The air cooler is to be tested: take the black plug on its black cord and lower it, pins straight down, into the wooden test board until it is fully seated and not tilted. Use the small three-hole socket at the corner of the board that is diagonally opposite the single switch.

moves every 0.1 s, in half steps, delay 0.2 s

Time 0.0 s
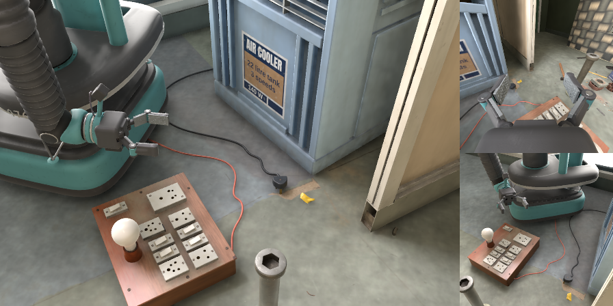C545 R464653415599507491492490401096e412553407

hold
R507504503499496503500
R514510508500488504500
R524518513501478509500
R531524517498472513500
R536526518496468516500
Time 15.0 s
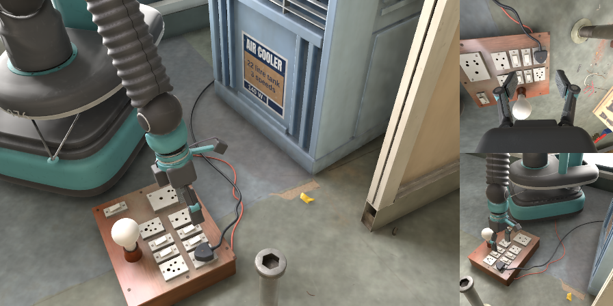C545 R477681389515598485543480412070e434541432

hold
hold
hold
hold
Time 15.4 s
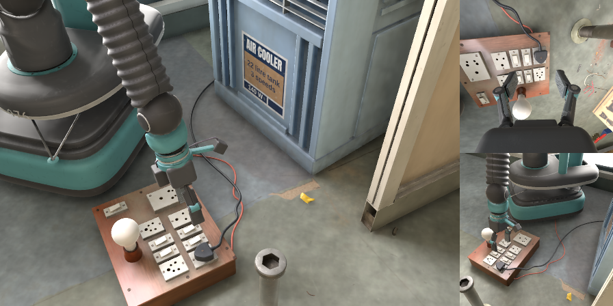C545 R477681389515598485543480412070e434541432

done
